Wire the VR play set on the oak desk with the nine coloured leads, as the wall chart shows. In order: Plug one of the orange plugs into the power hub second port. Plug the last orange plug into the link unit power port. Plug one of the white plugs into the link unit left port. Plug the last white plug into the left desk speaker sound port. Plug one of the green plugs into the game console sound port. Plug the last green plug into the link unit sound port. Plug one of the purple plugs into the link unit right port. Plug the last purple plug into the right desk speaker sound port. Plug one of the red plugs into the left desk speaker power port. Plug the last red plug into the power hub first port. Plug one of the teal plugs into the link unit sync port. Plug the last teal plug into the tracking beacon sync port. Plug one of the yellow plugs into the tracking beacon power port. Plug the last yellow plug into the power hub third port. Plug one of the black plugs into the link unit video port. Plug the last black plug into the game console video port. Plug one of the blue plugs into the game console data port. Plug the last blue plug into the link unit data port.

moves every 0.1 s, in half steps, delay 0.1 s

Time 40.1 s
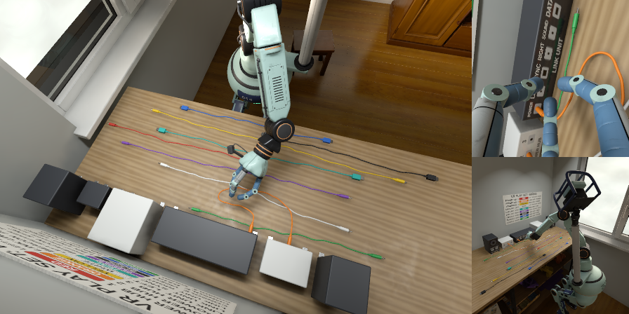C566 R484693309439552440545585527017t500484646i514508646m485509646e509602408

R392496552511564480500t500499501i501500501m499500501
R390496552511566480500t500503499i495497498m505497498
R388496551513566480500t500499501i502501501m498501501
R387500549513564480500m500501501
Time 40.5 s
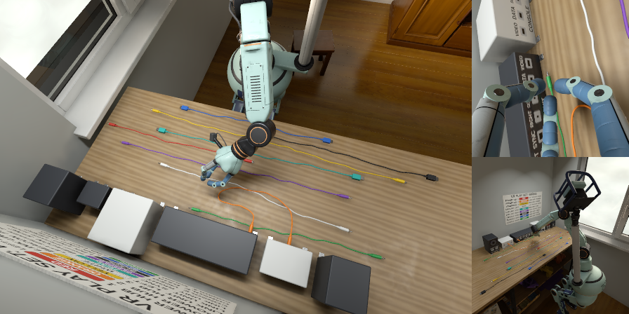C566 R460693321428566477566575506012t500485646i511506645m488507645e503603406

R389508549511562480500
R402524543510558483500i501501501
R421544535508552485500
R445556524507536490500
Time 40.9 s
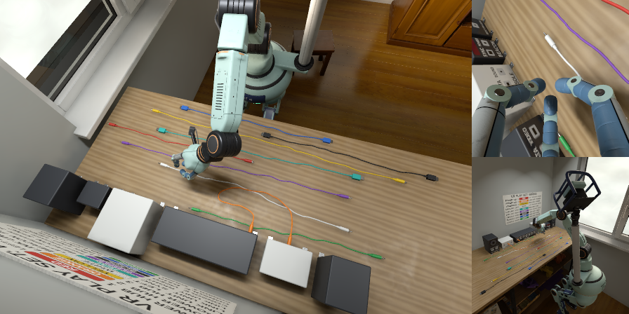C566 R439697332436576513574565480016t500485646i514508646m486508646e494612398

R467556514503516495500
R485538506
R495516504
hold
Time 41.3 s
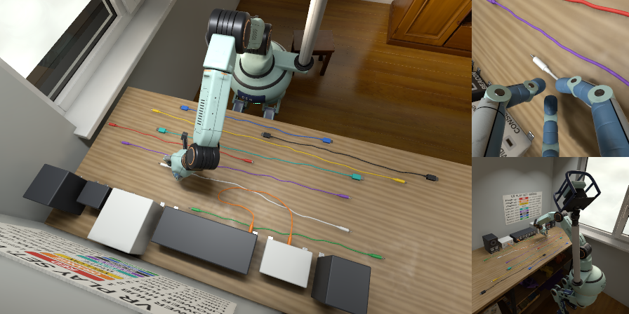C566 R432706335441578522573562473016t500485646i514508647m486508646e490616395

hold
R488500503
R475502507
R464504512
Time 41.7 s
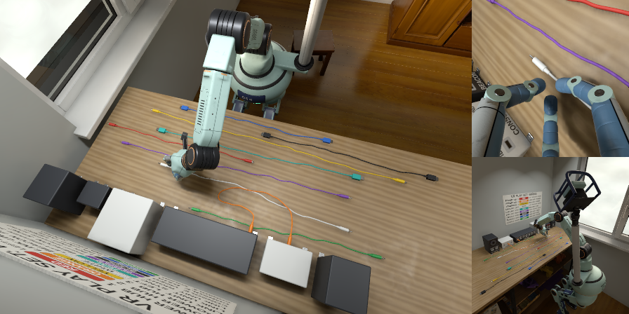C566 R431707336441578521573563473016t500485646i514508647m486508646e489616395

R460508514502502501500
R464514512
R468518511
R477520509
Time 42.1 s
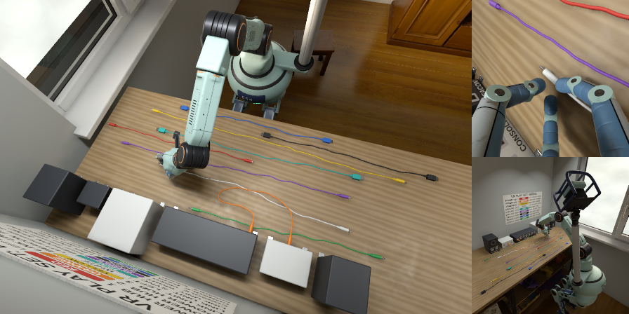C566 R423709338441577523573563473016t500485646i514508647m486508646e486618395

R487522504
R492520502
R498514501
R500506500
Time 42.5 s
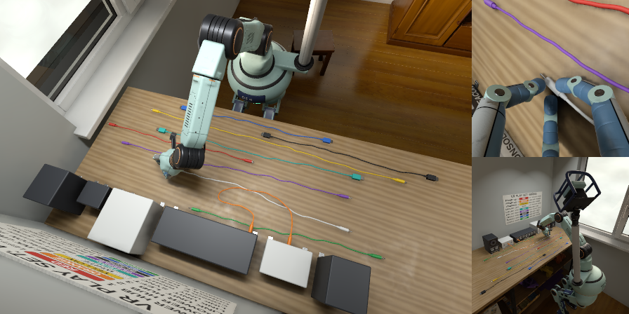C566 R420713339441577523572563473015t500485646i514508646m487508646e485619394

hold
Rm499501501
hold
Ri500502501m499502501
R500496500
R500488500
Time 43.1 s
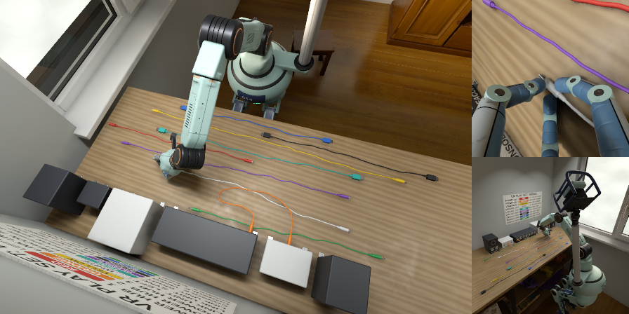C566 R420713339441577523572563473014t500485646i513507646m487507646e485619394

R500476500
R500472500
R500482500m500499500
R500494500i500499500
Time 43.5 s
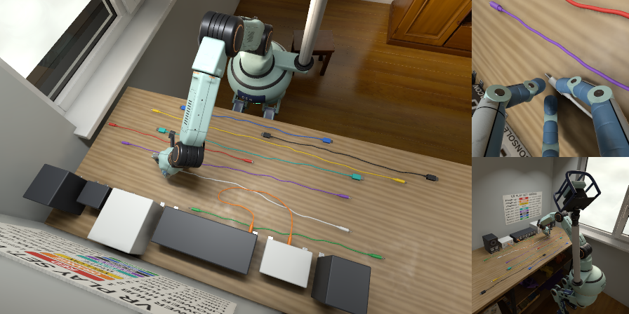C566 R420708339441577523572563473016t500485646i514509647m486509647e485617395

hold
hold
R508478498500496500500
R518456497500492500500
